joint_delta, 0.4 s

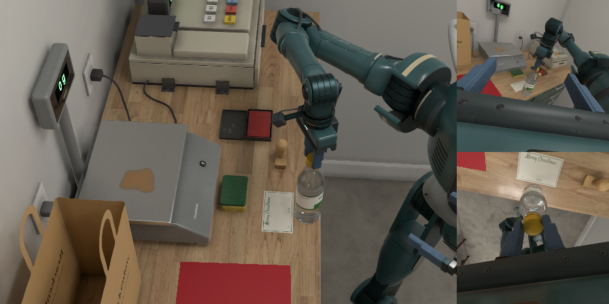R joints 111 78 -87 137 -70 102 82, 285 -279 217, 1 0 -100, -35 -94 0, 31. L joints 47 46 -16 129 -62 56 -14, 343 69 392, 5 -100 -7, -99 -5 10, 110. Torso joints 456. Camera 1072 394 1386, -42 -52 -75, -77 64 -2

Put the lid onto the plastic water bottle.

R485504500503491497896469 L503499497499498500502500
